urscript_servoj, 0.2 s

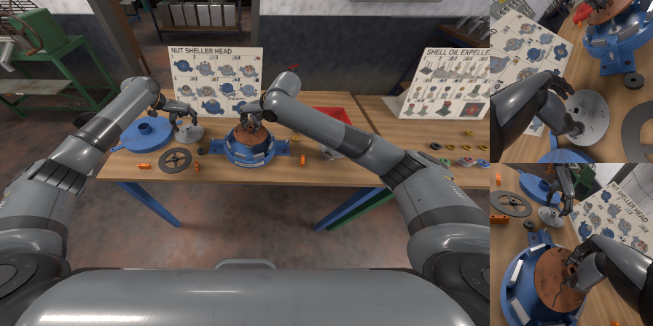R joints 52 43 -51 106 56 -65 20, 604 -20 114, 0 1 -100, 71 70 0, 17, tips 16 28 123, 25 62 125, 6 61 125, -13 41 58. L joints 46 50 -34 75 84 -66 -35, 682 264 60, 0 0 -100, -59 80 0, 63, tips 16 -7 123, 27 -86 125, 6 -86 124, -13 -40 67. Torso joints 626. Base. Head 0 54. Camera 125 0 551, 58 0 -81, 0 -100 0
servoj([0.9126, 0.7549, -0.8844, 1.8439, 0.9825, -1.1333, 0.3562]) # right
rq_move(210) # right
set_thumb([0.016, 0.028, 0.123]) # right
set_index([0.025, 0.062, 0.125]) # right
set_middle([0.006, 0.061, 0.125]) # right
set_ring([-0.013, 0.041, 0.058]) # right
servoj([0.8004, 0.8765, -0.5903, 1.3159, 1.4618, -1.1474, -0.6136]) # left
rq_move(89) # left
set_thumb([0.016, -0.007, 0.123]) # left
set_index([0.027, -0.086, 0.125]) # left
set_middle([0.006, -0.086, 0.124]) # left
set_ring([-0.013, -0.040, 0.067]) # left
set_torso([0.626])
set_base([0.000, 0.000, 0.0000])
set_head([0.0015, 0.9481])

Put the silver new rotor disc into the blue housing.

servoj([0.9150, 0.7570, -0.8820, 1.8511, 0.9832, -1.1393, 0.3605]) # right
rq_move(249) # right
set_thumb([0.019, 0.054, 0.113]) # right
set_index([0.024, 0.046, 0.119]) # right
set_middle([0.006, 0.048, 0.119]) # right
servoj([0.8395, 0.8388, -0.5973, 1.2488, 1.4763, -1.1628, -0.6830]) # left
set_middle([0.006, -0.087, 0.124]) # left
set_base([0.000, 0.000, 0.0001])
set_head([0.0029, 0.9470])
